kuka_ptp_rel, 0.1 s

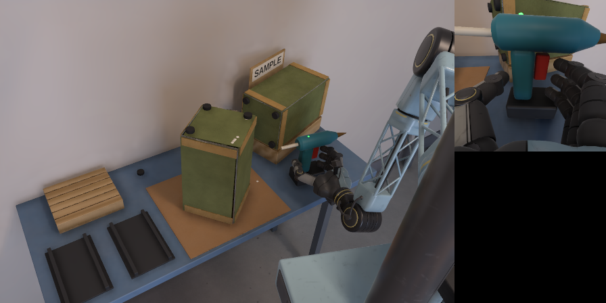R joints 29 73 12 129 146 97 -111, 684 -51 88, 98 17 -9, 17 -99 0, 76, tips 0 -51 176, 30 49 178, 0 49 178, -30 41 178. Torso joints 571. Base. Camera -243 426 986, 74 -16 -65, -19 -98 3

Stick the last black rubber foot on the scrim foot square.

PTP_REL {A1 1.99, A2 0.72, A3 0.51, A4 1.32, A5 -1.81, A6 0.50, A7 -2.01}
GRIP(73.2)
SET_middle({middle_x 0.0, middle_y -0.9, middle_z 0.0})
